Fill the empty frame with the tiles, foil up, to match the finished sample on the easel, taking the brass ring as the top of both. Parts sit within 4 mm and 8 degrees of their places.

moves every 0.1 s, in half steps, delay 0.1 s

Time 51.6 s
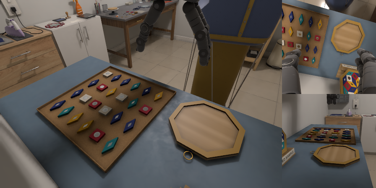C540 R518543347501600500589499455152t500408677i515590678m485590678e470427443

R504498501
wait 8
Rt500501500i500499500m500499500
R502500502500500502500t500509500i500491500m500491500
R499506504t500512500i500488500m500488500
R494512507t500511499i500489499m500489499
R492516509500502500500t500508499i500490499m500490499
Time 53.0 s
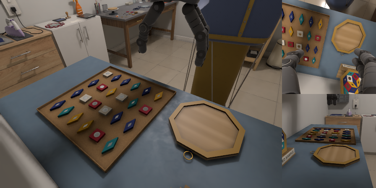C540 R517544348500600500589500455142t500417677i515581679m485581679e470427443

R487520512t500506500i500489500m500489500
R485526513500502502500t500506500i500488500m500488500
R482532517500502502500t500506500i500488500m500488500
R482534519500504500500t500507500i500488500m500488500
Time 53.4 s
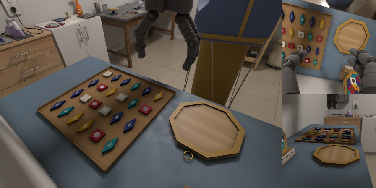C540 R514549350500600500589500454115t500428677i515565678m485565678e467430444

R477538522500504500500t500508500i500488500m500488500e477524513
R473540523500504500500t500509500i500488500m500488500e477524513
R473542523500504500500t500509500i500488496m500488496e474528515
R470544524500504500500t500509500i500488491m500488491
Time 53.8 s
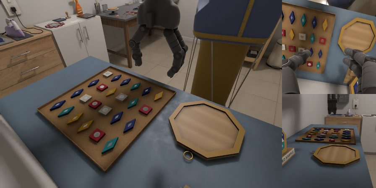C540 R508558354500600500587500451090t500438677i515550678m485550678e463435447

R468546526500504500500t500510500i500487484m500487484
R470546526500504500500t500510500i500488487m500488487
R470548526500504502500t500511494i500489492m500489492
R470550526500504502500t500512488i500496497m500496497
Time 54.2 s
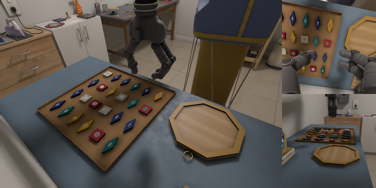C540 R502567359500600500586500449064t500448677i515534663m485534663e457441450

R470550526500506500500t500512484i500497499m500497499e463558521
R470550524t500512488i500497500m500497500e458568524
R471552522498504500500t500509494i500497500m500497500e467556522
R473550523500504502500t500507498
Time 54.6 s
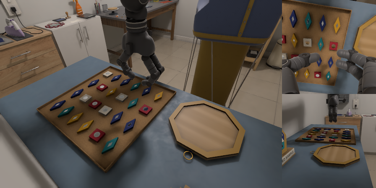C540 R494580365501600500584500446039t500467660i515528660m485528660e450452455

R479548520500504502500t500495503i500498499m500498499
R482546517t500500501i500495498m500495498
R483546515t500503499i500499500m500499500
R485542513500502500500i500501501m500501501e481546510
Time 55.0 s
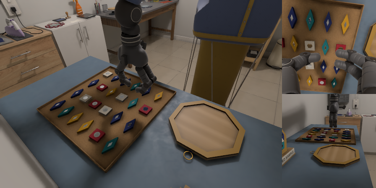C540 R489590368500600500583500444034t500468660i515524659m485524659e446459457

R492540510e480554508
R494534507e482548508
R497528505i500501500m500501500
R500522502498502502500
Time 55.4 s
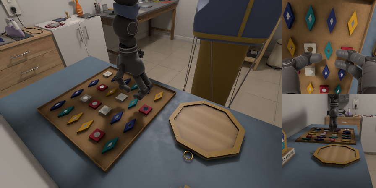C540 R486599370500600501582500443032t500472659i515526660m485526660e443468459

R502514500
R502508502
hold
R502498500
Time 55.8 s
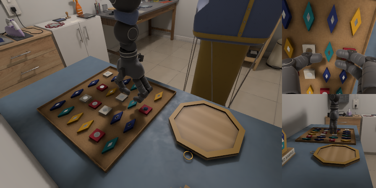C540 R486602370500600500582500442032t500472659i515526660m485526660e442471459

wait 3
R504496501
R506494501
hold
hold
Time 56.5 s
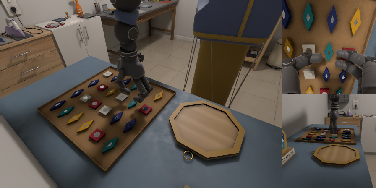C540 R486602370500600500582500442032t500472659i515526660m485526660e442471459

hold
R502510500
R500522500
R500530502502502500500
R500528502
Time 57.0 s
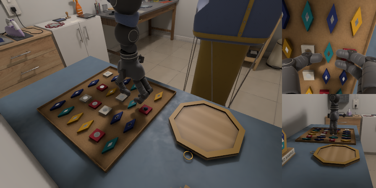C540 R486605370500600500582500442032t500472659i515526660m485526660e442472458

R502522502
R502514500e498508498
R502506500
R504502501
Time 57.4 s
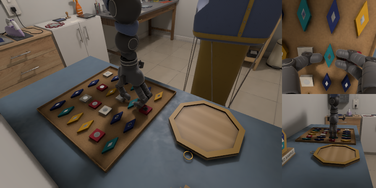C540 R486610370500600501581500442032t500472659i515526660m485526660e442475456

R504500501
R502500500
hold
hold
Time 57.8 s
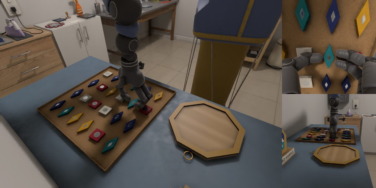C540 R486611370500600500581500442032t500472659i515526660m485526660e442475456

hold
Rt500505500i500495500m500495500
hold
Ri500495500m500495500
Rt500503500i500495500m500495500
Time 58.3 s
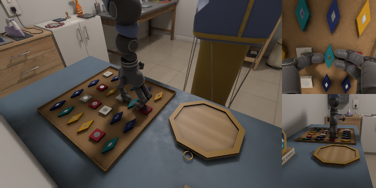C540 R486611370500600500581500442024t500476658i515522660m485522660e442475456

hold
Rt500499499i500499499m500499499
Rt500503497i500497498m500496497
Rt500507495i500495497m500493496
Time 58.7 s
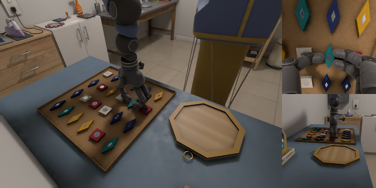C540 R486611370500600500581500442021t500476658i515519660m485521660e442475456

R504494501t500508496
R504488501t500509497i500494498m500492497
R507482495500504500500t500506498i500496499m500494498
R515476489500508500500
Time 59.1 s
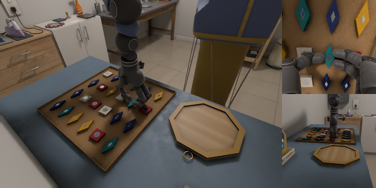C540 R486610370500600500581500442020t500477658i515518659m485521660e442475456

R527472479500514500500
R539472469500520500500t500505498i500497499m500495498
R549476459500526500500e523490452
R559478451500530500500
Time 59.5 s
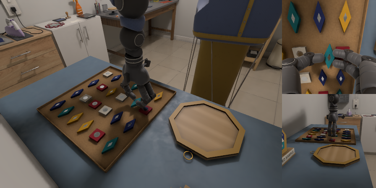C540 R492605365500600500574500432020t500477659i515518660m485521660e444473452

R565480444500534500500t500505497i500497498
R565486444500536500500
R565488444498536500500e534506436
R567490445498536500500
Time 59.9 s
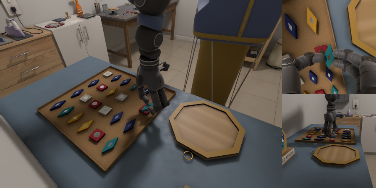C540 R505602354500600501554500416020t500477659i515518659m485521660e451472439

R567490445498534502500
R567492445500534502500
R567494443500536500500e545512434
R567496445498536500500e543510440
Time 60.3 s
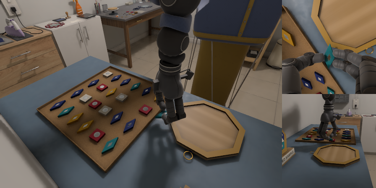C540 R518601342500600501531501405020t500477659i515518659m485521660e459473425

R567494445498536500500
R565496446498536500500
R565500446500534500500
R567502445498534500500e554520440
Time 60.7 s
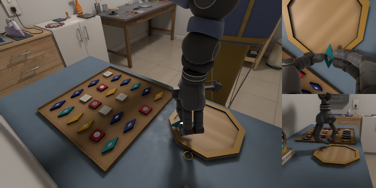C540 R532600330500600500505500400020t500477659i515518659m485521660e469476412

R563504446498534500500
R555506454498530502500
R542510466498522502500
R532512476498516500500
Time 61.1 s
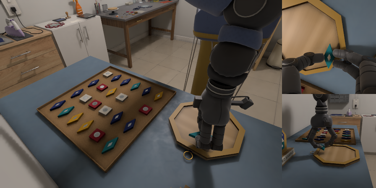C540 R543602320500600501484501401020t500477659i515518659m485521660e480480400

R521512486500510500500t500504498i500497499
R514510493500506500500t500503498i500498499m500496498
R507506497
R502502500498500500500m500496499
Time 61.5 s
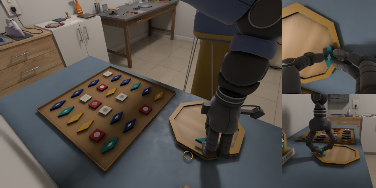C540 R547605316500600501475501403020t500477659i515518659m485520660e484483396

hold
R502498500
hold
hold
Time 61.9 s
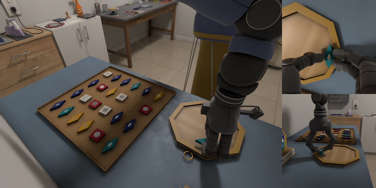C540 R547605316500600500476500403020t500477659i515518659m485520661e483484396

R501498496500502500500
R498500491500504500500
R499504494
R500510498
R502512500
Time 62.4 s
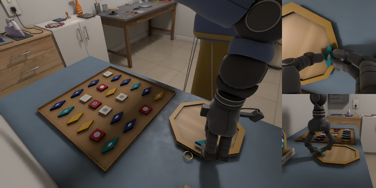C540 R547606315500600500474500403020t500477659i515518659m485520661e484484396

R502510500e505504495
R502506500e508504493
R502504500
hold
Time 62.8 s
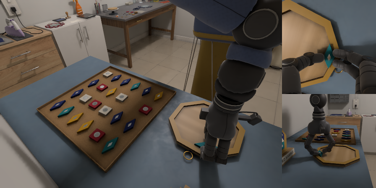C540 R547608315500600500474500403020t500477659i515518659m485520661e484485395

R500500498
hold
R502498498
hold
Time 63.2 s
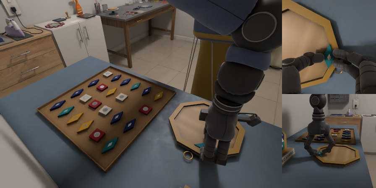C540 R547609314500600500474500403020t500477659i515518659m485520661e484486395

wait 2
Rt500502499i500499500m500498499
Rt500501500i500500501m500499500
Rt500498500i500502500m500502500
Rt500497500i500503500m500503500
Rt500495500i500506500m500506500
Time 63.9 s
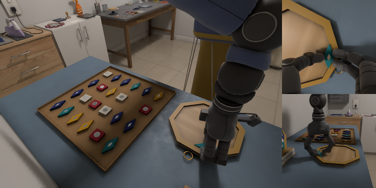C540 R547609314500600500474500403020t500476659i515518660m485520661e484486395

Ri500507500m500506500
Rm500504499
hold
Rt500501500
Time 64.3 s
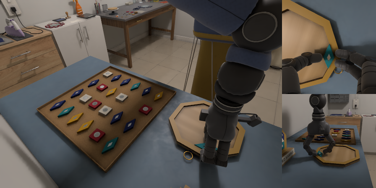C540 R547609314500600500474500403031t500472659i515525660m485526661e485486395

Rt500501500
R502494500
R502490500
R500482502500498502500
R495474505500496502500
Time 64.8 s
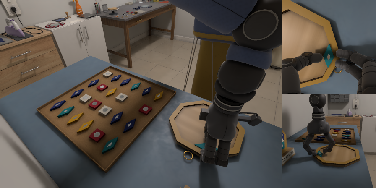C540 R547608314500600500474500403032t500472659i515526660m485527660e484485395

R483470511500490500500
R468474516502480500500
R453480521502472500500e474478527
R444484525500466500500e469480532
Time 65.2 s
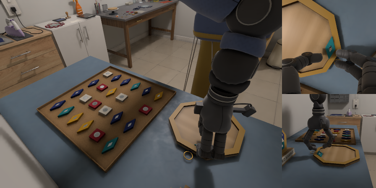C540 R541603317500600500484500401032t500472659i515526660m485527660e482482398

R437488528500464500500e461480541
R437492528500462500500e463484539
R437496529502462500500e465488538
R437496529502464500500e468492536
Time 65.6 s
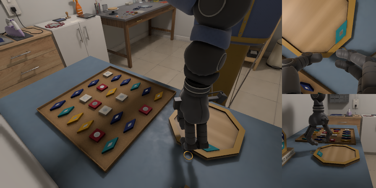C540 R530601321500600500508500400032t500472659i515526660m485527660e474476406

R437498528500464500500e467490538
R437500528500462500500e469490538
R437500528500462500500e472490537
R435502529502462500500
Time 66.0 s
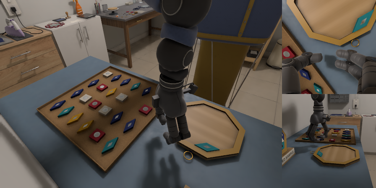C540 R514602328500600500538500407032t500472659i515526660m485527660e467473415

R435502529500464500500
R437506528500464500500
R437508529500464502500
R437510529500462502500e482494529
